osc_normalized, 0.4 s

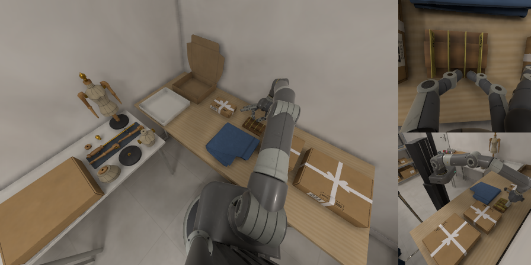R 749 -113 42, -20 19 -96, 47 88 7, 9, tips 0 -17 176, 30 125 157, 0 15 178, -30 125 157. Base. Camera 9 172 836, 54 12 -83, 22 -97 0

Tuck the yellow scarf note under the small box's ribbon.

[0.000, 0.000, 0.000, 0.000, 0.000, 0.000, 1.00, 0.000, 0.031, 0.000, 0.000, 0.000, 0.000, 0.000, -0.028, -0.002, 0.000, 0.000, 0.000, 0.000, 0.000, 0.000]
